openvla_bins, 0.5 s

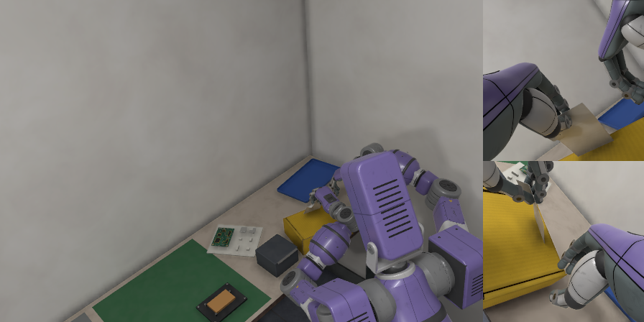R 407 130 1816, 12 83 55, -92 -11 37, 34, tips 15 22 124, 21 72 126, 4 71 126, -13 72 122. L 298 150 1745, -22 27 94, 40 90 -16, 0, tips 15 -42 123, 20 -53 124, 4 -55 124, -13 -49 120. Base. Camera 1291, -13 -83 -55

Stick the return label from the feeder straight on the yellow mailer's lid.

128 128 128 128 128 128 90 128 128 128 128 128 128 128 128 128 128 128 128 138 158 130 126 127 127 0 128 128 128 128 128 128 128 128 128 128 128 128 128 128 128
